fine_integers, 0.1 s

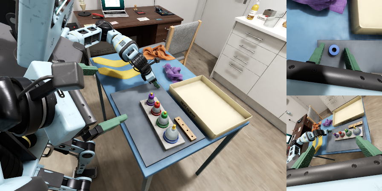R 317 -166 420, 58 64 -50, 49 -77 -41, 110. L 557 324 32, 57 9 -82, 15 -99 0, 51. Base. Camera 356 -393 638, 12 70 -70, 99 -11 7
31684,-16647,41973,-22586,-3871,-10452,11000,55747,32367,3165,-29428,-2153,-9388,5069,0,0,0

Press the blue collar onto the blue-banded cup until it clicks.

31683,-16647,41972,-22585,-3872,-10453,11000,55729,32397,3125,-29418,-2141,-9375,5069,2,-1,0
